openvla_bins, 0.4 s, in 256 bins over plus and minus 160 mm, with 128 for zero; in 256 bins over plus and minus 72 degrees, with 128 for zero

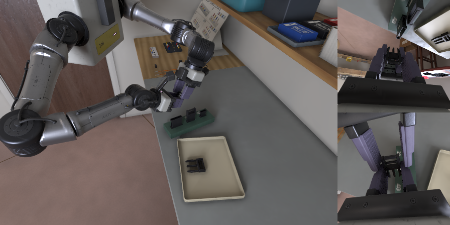R 29 -47 814, 74 2 67, 56 54 -63, 28. L 48 -75 807, -37 84 39, 56 54 -63, 38. Camera 642, -2 -75 -66

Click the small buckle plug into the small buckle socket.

128 128 128 128 128 128 55 128 128 128 128 128 128 50
